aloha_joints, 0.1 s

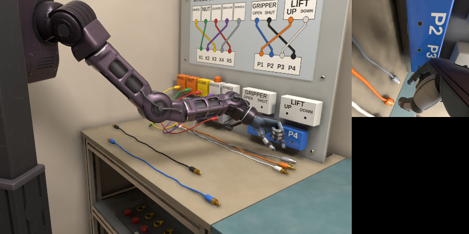R joints 21 32 44 57 -41 -53 -6, 308 -707 51, -57 -51 -64, 66 -75 0, 17, tips 12 19 104, 13 60 106, 6 36 62, -9 34 56, -18 33 50. Torso joints 759. Base. Camera -652 -627 408, 93 25 -28, 26 -97 1
[0.360, 0.550, 0.771, 0.990, -0.708, -0.921, -0.097, 0.21, 0.012, 0.019, 0.104, 0.013, 0.060, 0.106, 0.006, 0.036, 0.062, -0.009, 0.034, 0.056, -0.018, 0.033, 0.050, 0.759, 0.000, 0.000, 0.000]

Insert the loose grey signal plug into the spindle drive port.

[0.343, 0.554, 0.774, 0.997, -0.672, -0.895, -0.129, 0.21, 0.013, 0.018, 0.104, 0.013, 0.060, 0.105, 0.005, 0.036, 0.062, -0.009, 0.034, 0.056, -0.018, 0.033, 0.050, 0.759, 0.000, 0.000, 0.000]
